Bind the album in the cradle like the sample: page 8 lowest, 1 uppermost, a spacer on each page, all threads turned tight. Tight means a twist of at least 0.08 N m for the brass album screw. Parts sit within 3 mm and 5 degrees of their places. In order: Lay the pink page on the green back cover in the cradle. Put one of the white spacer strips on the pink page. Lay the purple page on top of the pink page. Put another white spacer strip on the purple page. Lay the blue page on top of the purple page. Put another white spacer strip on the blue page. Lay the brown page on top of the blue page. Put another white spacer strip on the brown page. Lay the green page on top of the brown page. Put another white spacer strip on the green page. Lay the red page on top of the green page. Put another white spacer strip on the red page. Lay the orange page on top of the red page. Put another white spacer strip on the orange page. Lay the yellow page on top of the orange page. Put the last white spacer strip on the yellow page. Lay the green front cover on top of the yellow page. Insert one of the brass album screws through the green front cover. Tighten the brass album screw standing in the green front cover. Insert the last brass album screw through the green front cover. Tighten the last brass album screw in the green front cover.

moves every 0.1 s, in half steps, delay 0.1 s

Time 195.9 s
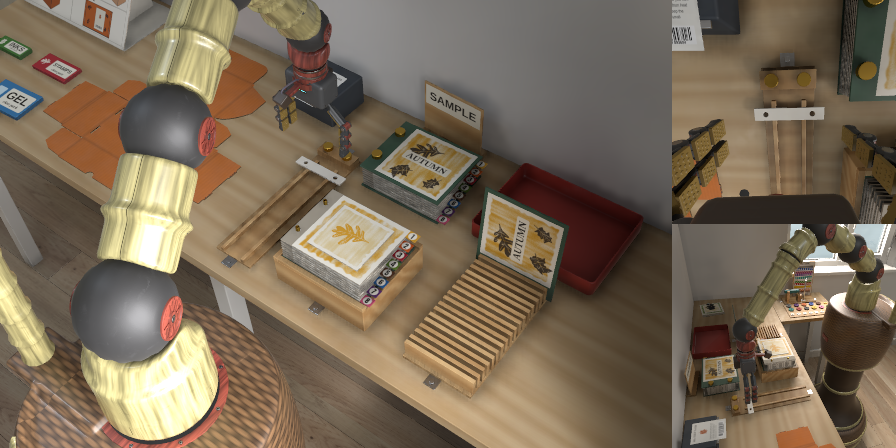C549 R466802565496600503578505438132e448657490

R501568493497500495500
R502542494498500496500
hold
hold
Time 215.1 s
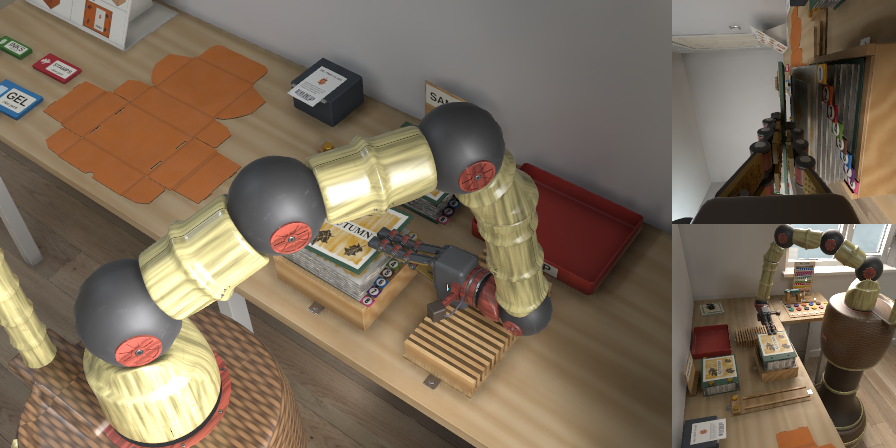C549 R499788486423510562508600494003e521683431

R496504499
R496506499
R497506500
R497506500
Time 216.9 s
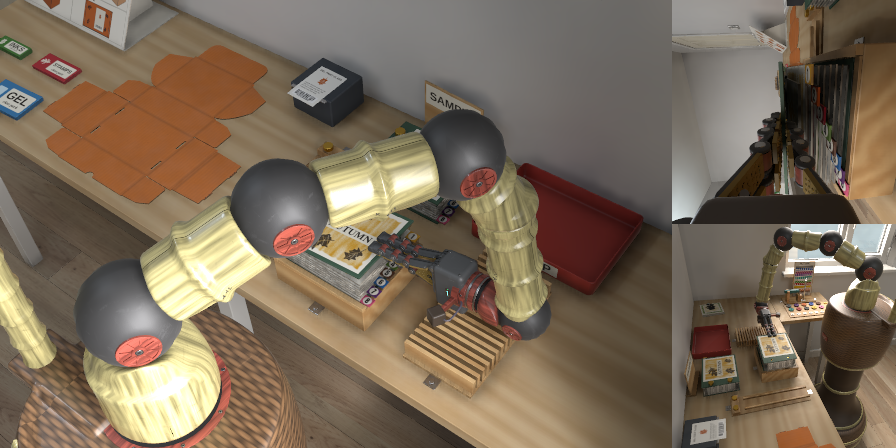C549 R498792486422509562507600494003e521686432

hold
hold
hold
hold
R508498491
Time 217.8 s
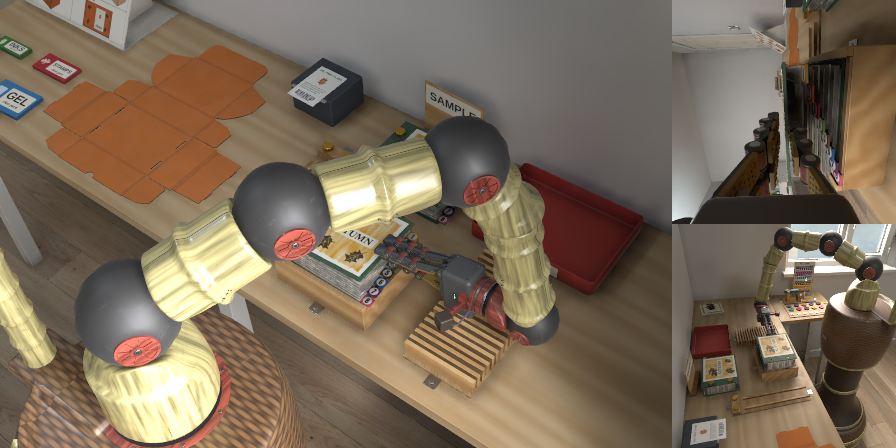C549 R502792483422509562507600494011e523687429

R535490472500498497500
R516470493502492489500
R497448519503484479500
R484442531502480476500
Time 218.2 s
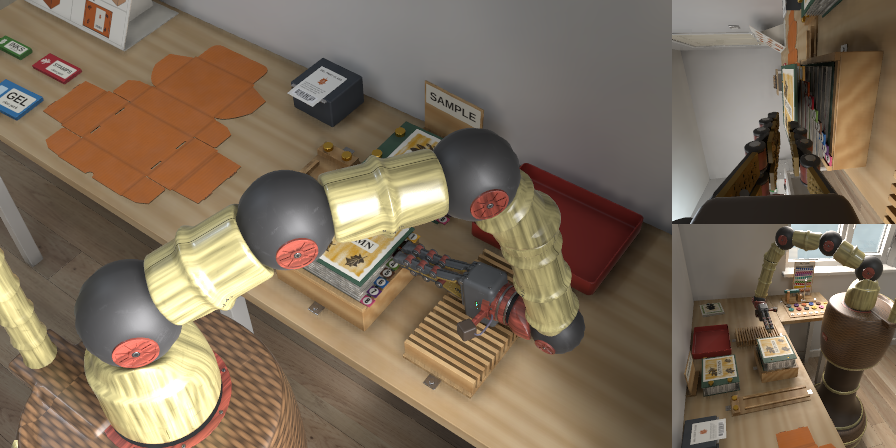C549 R510789478421512561511599495011e524685425

R484448534502480476525
R486458535502480476500
R486466544504480474500
R480474554504478474500
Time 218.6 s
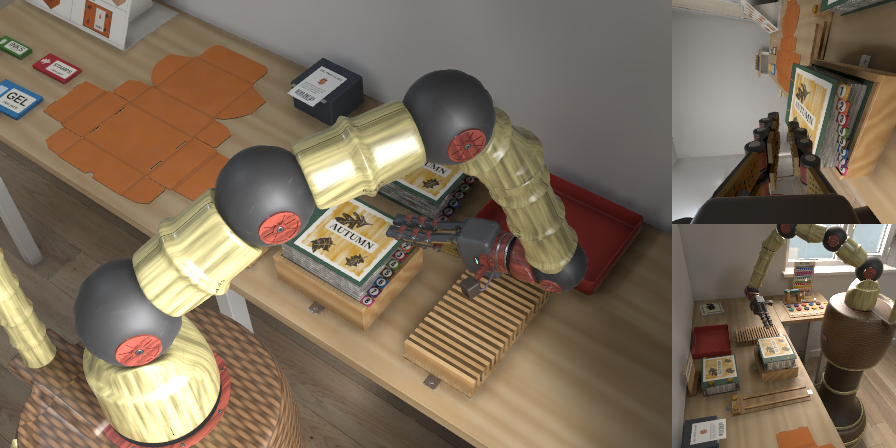C549 R507778485417526549530596499011e516669433

R477478564503478471500
R474484570503478471500
R475486569503478471500
R477490567503478471500
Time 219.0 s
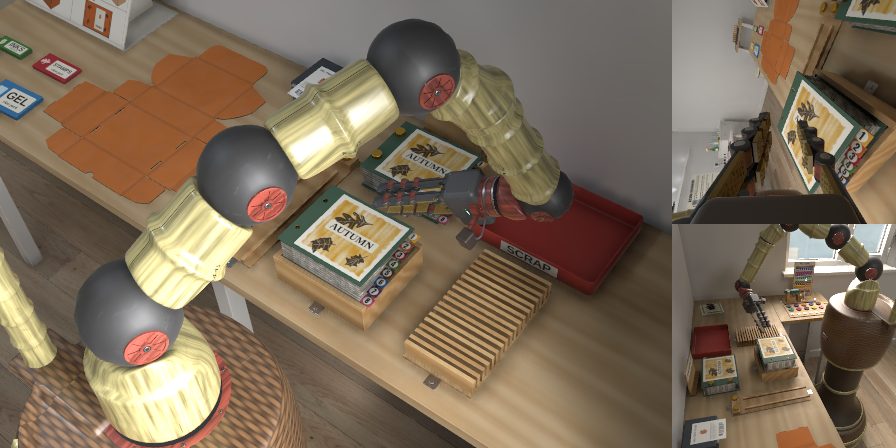C549 R502774499417542536548587508036e507660444

R478490565505480473500
R477494564504480474500
R478496563504480474500
R479498564504480474500
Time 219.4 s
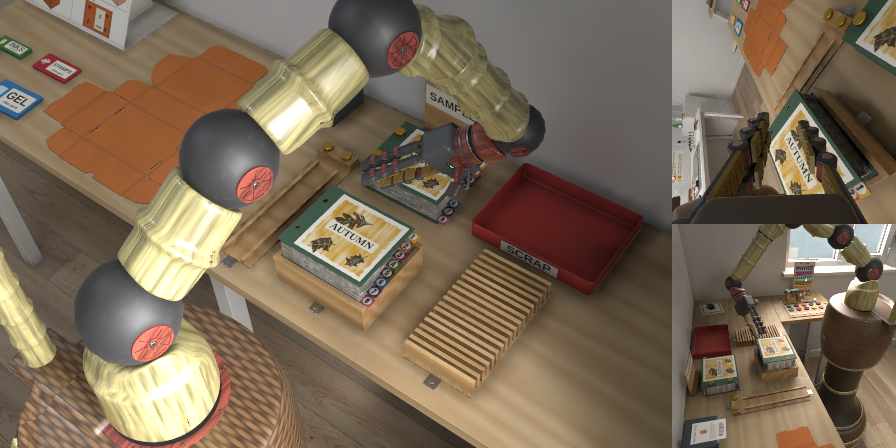C549 R497773513422558524562576519036e497654454

R479498564504480474500
R478500563503480471500
R478504563503480471500
R478506563504480474500
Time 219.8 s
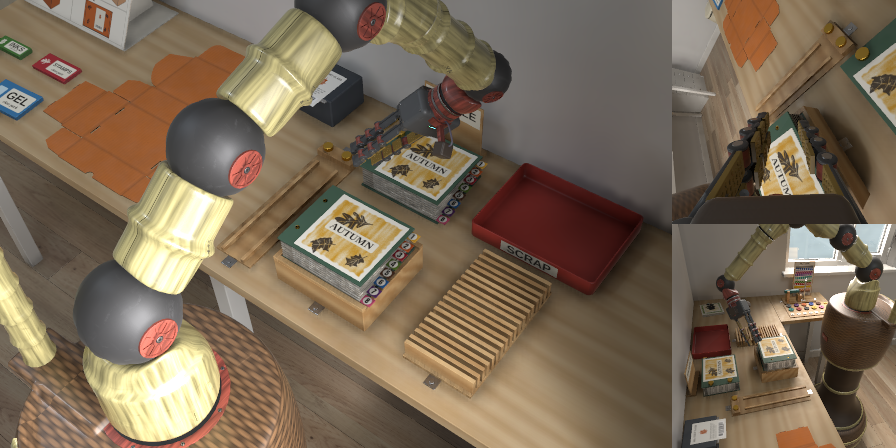C549 R493774528432572513572561532036e487652463

R481508562504480474500
R481510562505480473500
R479512561505480473500
R479514561505480473500
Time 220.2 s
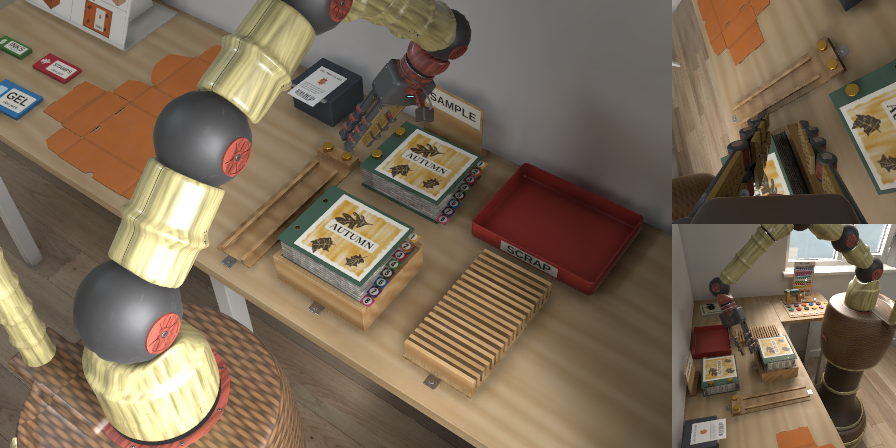C549 R489777542447584505577546545036e477652472

R481514562505480473500
R481516562505480473500
R481518562505480473500
R482522561505480473500
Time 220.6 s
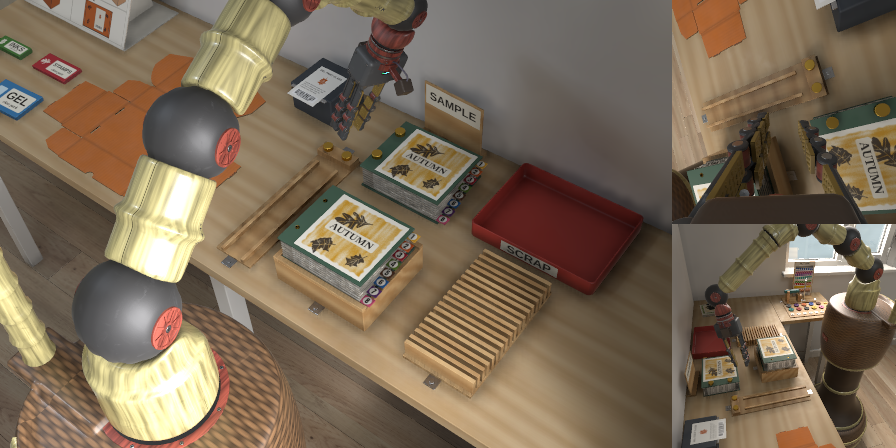C549 R484781556464593501576529558036e467655480

R483528557505478473500
R485534545504480474500
R488540532504484477500
R494546516504488483500
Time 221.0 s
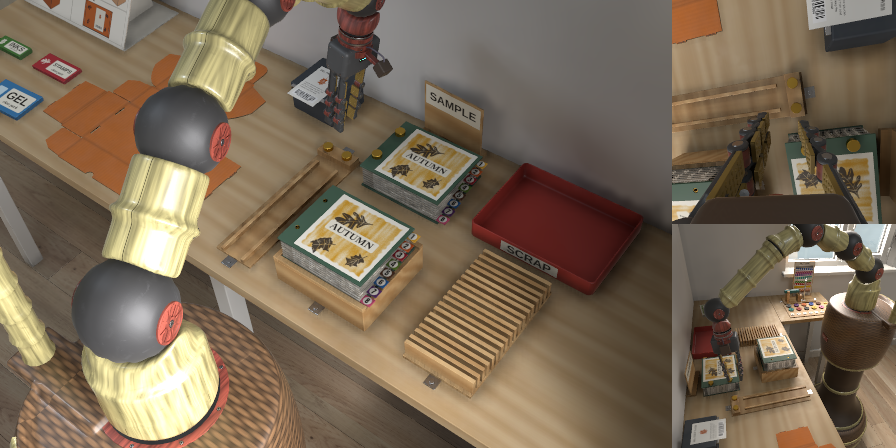C549 R481788569484599499570513570036e458661488

R499554504503488484500
R503564497503488484500
R501566496503490487500
R501542493502494491500
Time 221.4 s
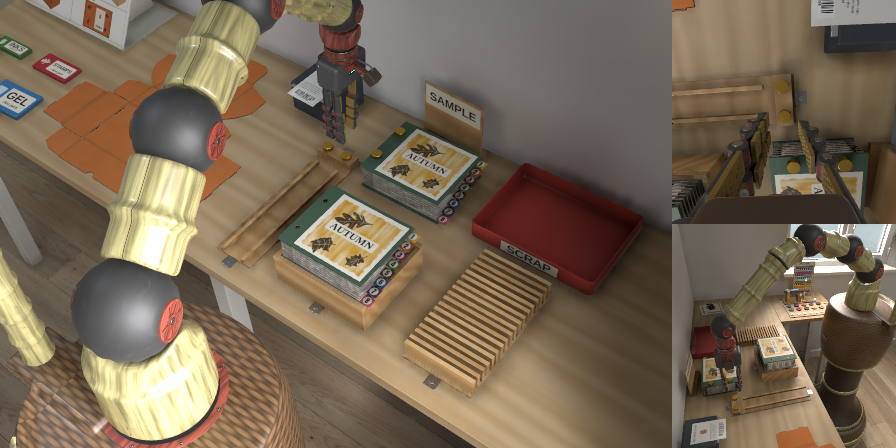C549 R480800572496600499564503577036e454668493

hold
R501496496
hold
R501500496
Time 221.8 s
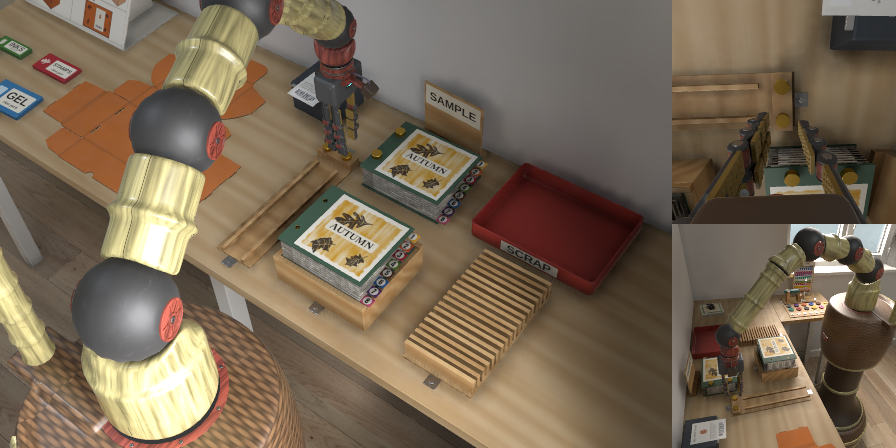C549 R480806572500600500562500579036e453670494

R498516496
R498532496499500502500
R500536494
R501528496
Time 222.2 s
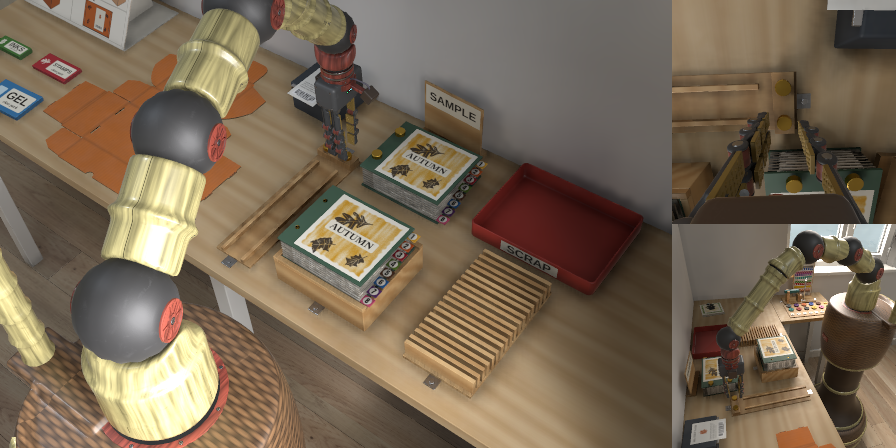C549 R480810571500600499562501579036e454674495

R501514496
R500500497
hold
R498496496500500500476
